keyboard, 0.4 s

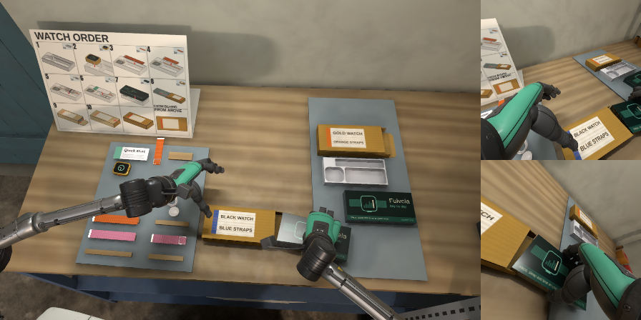R 169 877 244, 12 99 -3, 27 -1 96, 77, tips 15 2 125, 21 94 126, 4 94 125, -12 95 121, -28 91 109. L -81 791 336, 53 84 -10, -19 0 -98, 96, tips 15 12 123, 21 -106 124, 4 -106 126, -13 -107 122, -28 -104 102. Base. Camera 907, -2 88 47, 100 2 0

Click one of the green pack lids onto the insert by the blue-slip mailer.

R> a8 f1 w12 q8 x15 L> d56 s47 q2 j3
